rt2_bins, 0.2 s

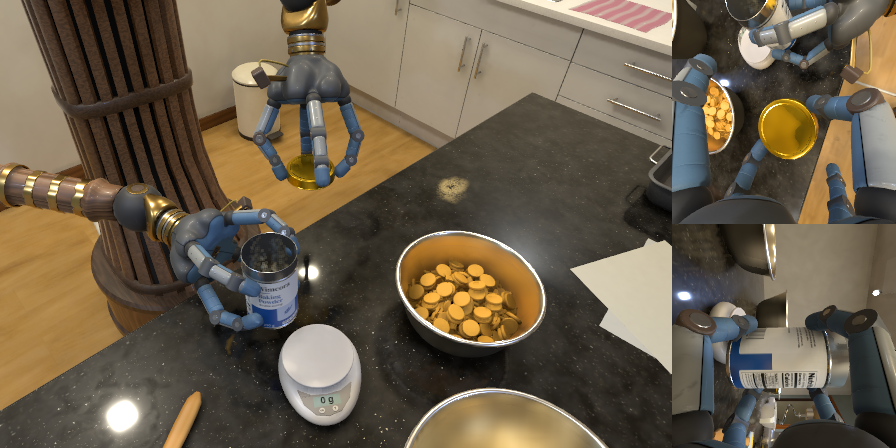R 869 -170 130, 96 27 -2, 20 -69 70, 97, tips 0 -60 178, 56 -6 177, -6 57 177, -56 9 177. L 761 -1 198, 43 -27 -86, -54 -84 0, 76, tips 0 53 178, 116 0 177, 1 -43 178, -116 0 177. Camera 1254 -415 672, -53 51 -68, 66 75 4

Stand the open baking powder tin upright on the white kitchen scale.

0 160 136 127 129 128 125 148 128 128 128 128 128 128 128 128 128 128 128 128 128 162 118 127 127 140 175 128 128 128 128 128 128 127 128 128 128 128 128
